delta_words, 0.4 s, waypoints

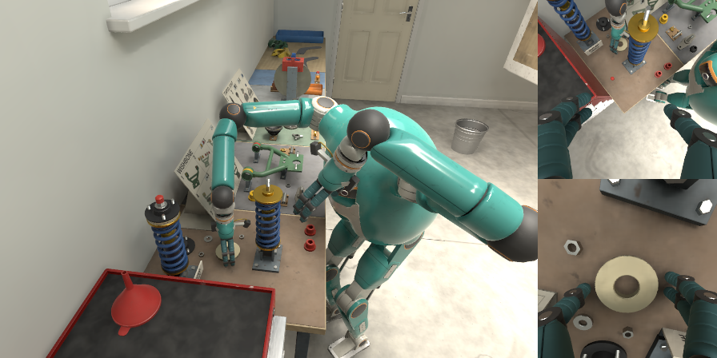R -142 879 801, 0 100 0, 18 0 -98, 101, tips 0 -60 145, 12 59 147, -12 59 146. L 116 484 585, -25 93 28, 75 0 66, 100, tips 0 60 145, 12 -57 147, -12 -57 147. Base. Camera 895, 0 58 81, 100 0 0

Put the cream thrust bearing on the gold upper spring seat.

R down 2 tipaway 0 close 14t500511500i500492500m500491500 L down 1 tipaway 0 open 1t500500500i500500500m500500500 B500500500
